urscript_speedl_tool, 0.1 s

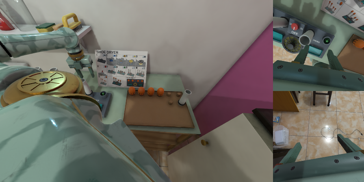R 95 876 -594, -4 81 -59, -97 -16 -16, 110. L -301 371 450, 0 100 -1, 99 0 12, 56. Base. Head 50 49. Camera 1392, 0 75 66, 100 0 0

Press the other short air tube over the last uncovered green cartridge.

speedl(in_tool([0.000, 0.000, 0.000, 0.00, 0.00, 0.00]), a=5) # right
rq_move(0) # right
speedl(in_tool([-0.037, 0.233, 0.013, 0.02, -0.03, 0.21]), a=5) # left
rq_move(125) # left
set_base([0.000, 0.000, 0.00])
set_head([0.00, 0.00])
